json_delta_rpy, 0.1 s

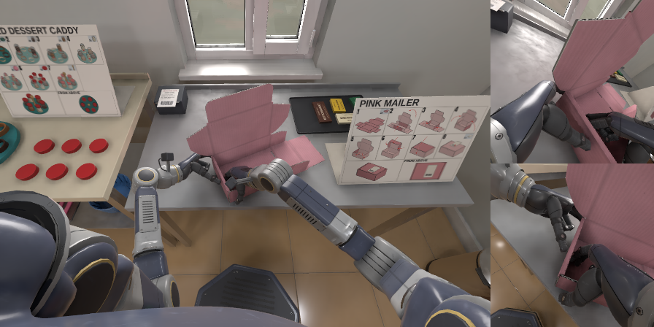R 400 111 784, -26 24 -94, 82 56 -9, 68, tips 14 5 124, 24 89 126, 6 87 125, -9 40 66, -21 39 60. L 463 174 817, 12 -90 -42, -97 -19 14, 96, tips 17 12 123, 24 -105 125, 6 -107 126, -10 -40 66, -22 -39 60. Base. Head 10 57. Camera 101 13 1429, 54 10 -83, 18 -98 0

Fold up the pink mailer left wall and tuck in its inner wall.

{"right": {"position": {"x": 0.3, "y": 0.2, "z": -1.1}, "rotation": {"roll": 0.2, "pitch": -0.8, "yaw": -0.1}, "grip": 0.76}}
